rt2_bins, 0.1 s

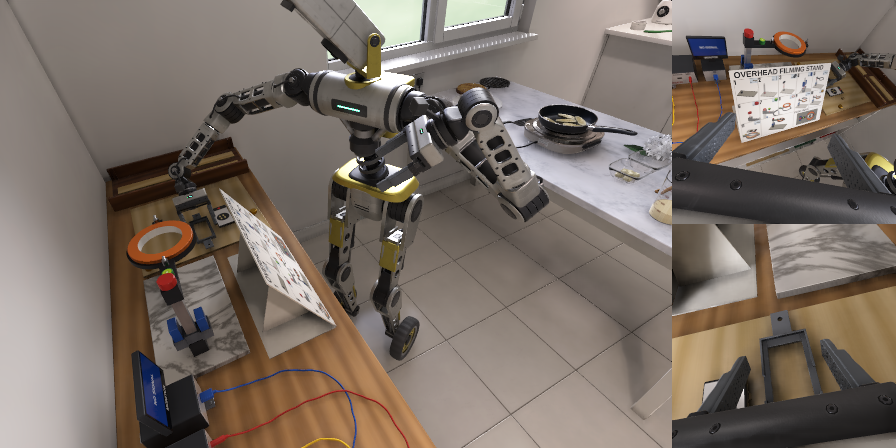R 422 -428 51, 30 67 -68, 91 -42 0, 84. L 328 237 446, 40 -70 -59, -84 -54 8, 110. Base. Camera 910 570 849, -60 -48 -64, -59 80 -5

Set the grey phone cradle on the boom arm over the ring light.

0 128 129 124 128 128 128 60 128 128 128 128 128 128 0 128 128 128
